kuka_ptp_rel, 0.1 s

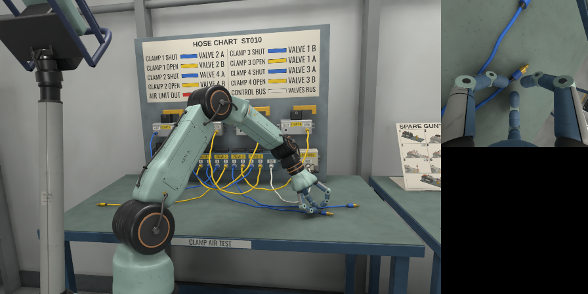R joints 42 28 89 -28 44 144, 361 -476 24, -12 -48 -87, -95 -20 24, 24, tips 0 -20 133, 17 10 133, -17 10 132. Torso joints 151. Base. Camera -699 -310 463, 97 16 -19, 15 -99 -4

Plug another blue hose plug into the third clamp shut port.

PTP_REL {A1 0.15, A2 0.08, A3 0.20, A4 -0.03, A5 -0.53, A6 -0.45}
GRIP(24.3)
